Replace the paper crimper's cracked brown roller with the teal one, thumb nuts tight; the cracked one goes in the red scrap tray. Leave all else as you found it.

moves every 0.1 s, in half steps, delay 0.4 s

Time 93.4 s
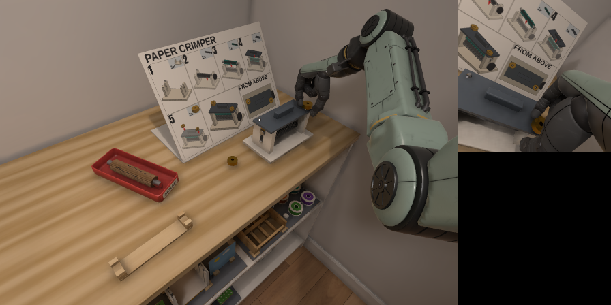C544 R554594404499600500456500590023t519528649i521586651m508552590r487548579e554554297

R499500468i500496500
R485502470i500493499
R468504475i500493499
R456504483i500496499
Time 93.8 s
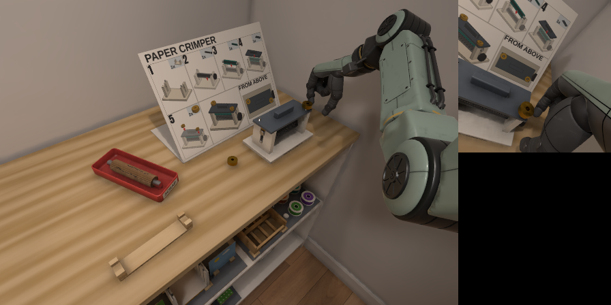C544 R562595404499600500457499590024t519528649i519588650m508552590r487548579e558553297

R456502499
R464504517i499504501
R479504530
R497500536i498506501
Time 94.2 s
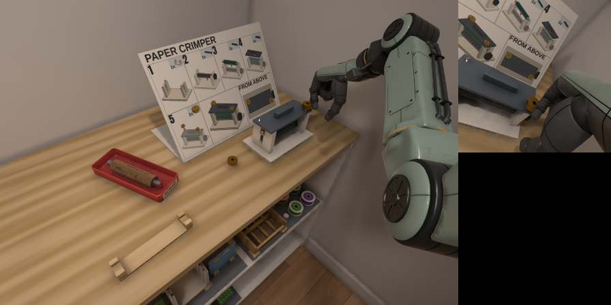C544 R561594398500600501458499591020t519527649i520580649m508552590r487548579e556556292

R507498542i498507501
R513498546i497508501
R513500532i498505500
Ri499501500
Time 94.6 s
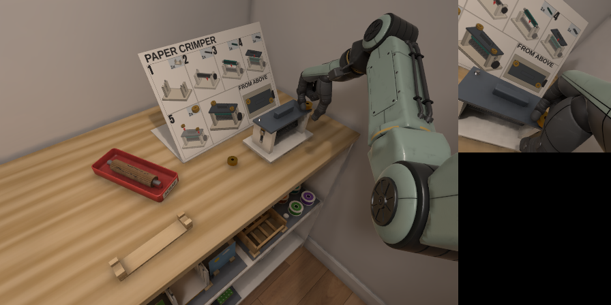C544 R553595400500600500457500590019t519528649i521579649m508552590r487548579e553556293

R502498500i500499500
Ri500498500
R502498498i500498500
R520500492
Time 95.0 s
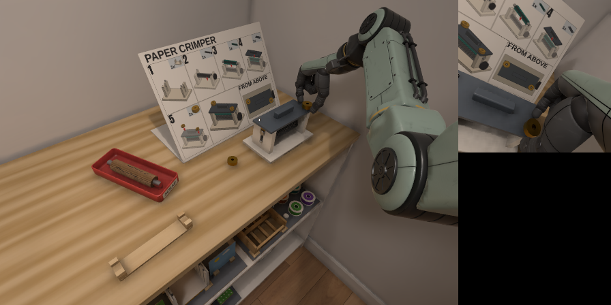C544 R555595408499600500457500590023t519528649i519586650m508552590r487548579e555552300

R538498485
R538498477
R527500472
R511502468i501495499
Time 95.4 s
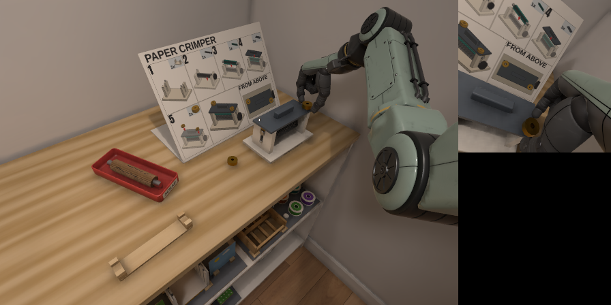C544 R555595408500600500457500590022t519528649i519586650m508552590r487548579e555552300

R497500466i501494499
R481500470i501494499
R466502475i501496499
R460502491
